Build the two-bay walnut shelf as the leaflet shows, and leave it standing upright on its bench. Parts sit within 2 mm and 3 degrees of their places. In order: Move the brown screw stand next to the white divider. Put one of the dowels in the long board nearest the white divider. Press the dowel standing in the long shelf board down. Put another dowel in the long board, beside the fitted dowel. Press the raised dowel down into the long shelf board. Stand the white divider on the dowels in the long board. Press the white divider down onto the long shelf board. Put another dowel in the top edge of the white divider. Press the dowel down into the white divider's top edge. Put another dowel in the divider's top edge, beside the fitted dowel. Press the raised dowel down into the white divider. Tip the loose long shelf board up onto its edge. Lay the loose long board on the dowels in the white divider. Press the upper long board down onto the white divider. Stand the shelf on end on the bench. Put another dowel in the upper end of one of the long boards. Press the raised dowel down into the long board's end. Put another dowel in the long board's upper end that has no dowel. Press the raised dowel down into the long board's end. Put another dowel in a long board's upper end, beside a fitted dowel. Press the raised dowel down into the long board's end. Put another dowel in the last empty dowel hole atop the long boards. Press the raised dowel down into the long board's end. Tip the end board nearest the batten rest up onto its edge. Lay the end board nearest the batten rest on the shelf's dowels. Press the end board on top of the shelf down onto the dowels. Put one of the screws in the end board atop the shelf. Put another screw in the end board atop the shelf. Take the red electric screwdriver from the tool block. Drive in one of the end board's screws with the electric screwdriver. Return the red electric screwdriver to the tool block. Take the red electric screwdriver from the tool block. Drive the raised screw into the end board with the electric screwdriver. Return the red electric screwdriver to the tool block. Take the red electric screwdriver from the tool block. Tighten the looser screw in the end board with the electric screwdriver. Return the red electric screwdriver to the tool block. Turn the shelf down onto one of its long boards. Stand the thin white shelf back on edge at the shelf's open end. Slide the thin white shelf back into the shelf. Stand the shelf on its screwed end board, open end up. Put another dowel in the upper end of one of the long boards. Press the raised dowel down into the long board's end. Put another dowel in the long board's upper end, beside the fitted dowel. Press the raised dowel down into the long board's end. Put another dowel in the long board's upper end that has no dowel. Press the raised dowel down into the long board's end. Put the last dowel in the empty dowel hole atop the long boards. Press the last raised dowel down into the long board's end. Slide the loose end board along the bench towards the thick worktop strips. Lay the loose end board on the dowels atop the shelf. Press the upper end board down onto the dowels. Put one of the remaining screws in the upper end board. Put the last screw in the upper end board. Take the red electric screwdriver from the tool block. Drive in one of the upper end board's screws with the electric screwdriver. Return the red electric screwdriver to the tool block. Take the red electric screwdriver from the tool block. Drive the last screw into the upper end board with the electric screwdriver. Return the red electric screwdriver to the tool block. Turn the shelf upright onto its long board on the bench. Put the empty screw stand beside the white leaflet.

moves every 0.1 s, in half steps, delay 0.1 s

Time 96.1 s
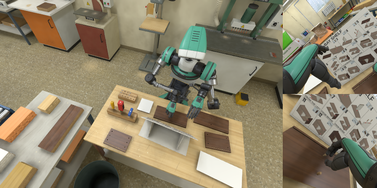C552 R579790410493599487465485407014t515532624i523560625m506562625r490540566l479539560e534767501 L604736387482594470549535580096t514525616i521382619m504382618r487385617l471391599e674768427

Lt500511490i500489490r500485489l498484485
Lt500504495i500494494m500492494r500491492
Ri502507502 Lm500495496r500496496l499494493
Lt500501499l500497496
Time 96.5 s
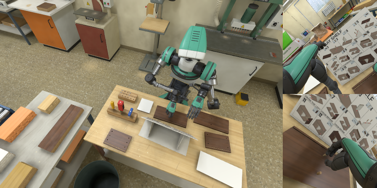C552 R579790410493599487465485407014t515532624i523560626m506562625r490540566l479539560e534767501 L604736387482594470549535580096t515536607i521370608m504371609r487371605l470377586e674768427

R500514502i502508502 L496488497502502502500t500497504i500503502m500502502r500503503l501502502
R499488504 L494462499505506505500t500491506i500508504m500504502
R497452510i501507501 L489432505507510509500t500498501i500504503m500501502r500502502
R493416521i500502500 L485408510509514511500t500496502i500503501m500501500r500502501e478432467
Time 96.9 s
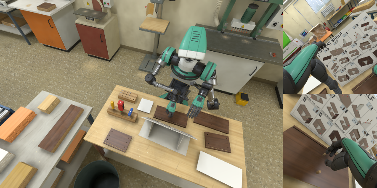C552 R578786411493599489465488407018t515532624i525567627m506562625r490540566l479539560e534766500 L602728387477594474551534579096t515530611i521376611m504373610r487373608l471381590e670764424

R489400535i499496498 L477398519510516515500t501483509i500509504m500505502r500501501e497412465
R487398541i499495498 L470400526514520518500t500499501i500499500m500501500e506410471
R484398542i499496499 L459412533513522522500t500490505i500505503m500504502e503426480
R484400542 L449428538513524524500t500510495i500495498m500499501e483454490
